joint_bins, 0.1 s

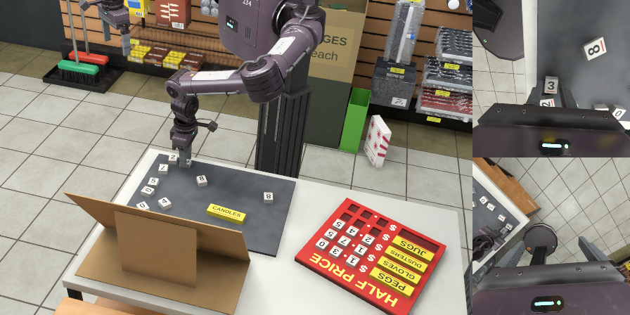R joints -39 143 53 107 -77 36 150, 463 -203 331, 0 0 -100, 0 -100 0, 110. L joints 85 27 -111 102 -68 -10 110, 409 85 30, 0 0 -100, 82 58 0, 34. Torso joints 776. Base. Camera 1156 1171 1084, -52 -59 -62, -77 63 5

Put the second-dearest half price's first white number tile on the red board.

128 128 128 128 128 128 128 255 128 128 128 128 128 128 128 41 128 128 128 128
